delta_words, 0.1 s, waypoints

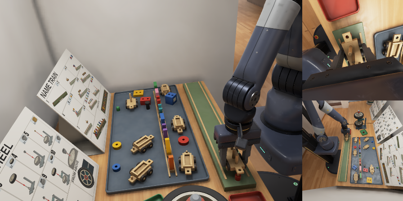R 183 543 517, -1 100 0, -100 -1 -9, 53. Base. Camera 601, -5 52 85, 99 10 0

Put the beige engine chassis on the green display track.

R down 1 away 1 close 10 B499500500
